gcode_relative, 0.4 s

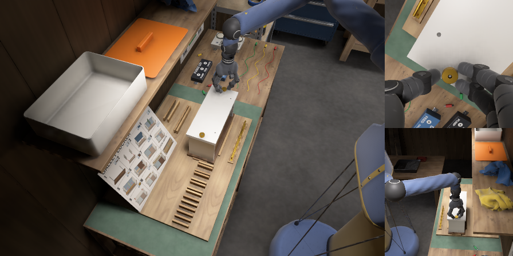R 738 -488 234, 0 0 -100, 93 37 0, 24, tips 0 -25 176, 15 23 178, -15 21 178. Base. Camera 660 635 1332, 14 -59 -79, -98 -21 -1

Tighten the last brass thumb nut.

G91 G1 X0.8 Y-1.4 Z-0.2 A-0.3 B-0.2 C41.0 S27.3
M100 (thumb) 0.0 -1.6 0.1
M100 (middle) 0.0 2.3 0.0
